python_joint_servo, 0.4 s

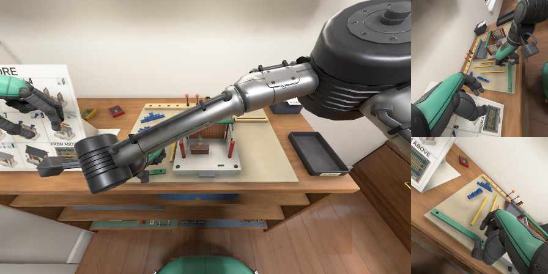R joints 120 -5 -104 106 65 -81 111, 401 163 36, 0 0 -100, 100 9 0, 12, tips 17 27 106, 17 66 108, 7 43 74, -10 40 66, -21 39 59. L joints 145 100 -105 116 114 -83 -28, 413 358 188, 0 0 -100, -64 76 0, 30, tips 15 -25 125, 24 -69 126, 6 -69 125, -10 -40 66, -21 -39 60. Torso joints 154. Base. Head 0 33. Camera 195 0 391, 68 0 -73, 0 -100 0
right.servo_j([2.094, -0.079, -1.823, 1.853, 1.130, -1.421, 1.933])
right.gripper.move(0.012)
right.move_thumb(0.017, 0.027, 0.106)
right.move_index(0.017, 0.066, 0.108)
right.move_middle(0.007, 0.043, 0.074)
right.move_ring(-0.010, 0.040, 0.066)
right.move_little(-0.021, 0.039, 0.059)
left.servo_j([2.529, 1.744, -1.836, 2.033, 1.983, -1.448, -0.492])
left.gripper.move(0.030)
left.move_thumb(0.015, -0.025, 0.125)
left.move_index(0.024, -0.069, 0.126)
left.move_middle(0.006, -0.069, 0.125)
left.move_ring(-0.010, -0.040, 0.066)
left.move_little(-0.021, -0.039, 0.060)
torso.move(0.154)
base.move(0.000, 0.000, 0.000)
head.move(0.000, 0.570)

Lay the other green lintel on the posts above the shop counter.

right.servo_j([1.971, -0.068, -1.822, 1.848, 1.006, -1.466, 1.918])
right.move_thumb(0.018, 0.028, 0.106)
right.move_middle(0.007, 0.044, 0.074)
left.servo_j([2.531, 1.746, -1.833, 2.034, 1.984, -1.451, -0.492])
left.move_middle(0.006, -0.069, 0.126)
head.move(-0.001, 0.569)
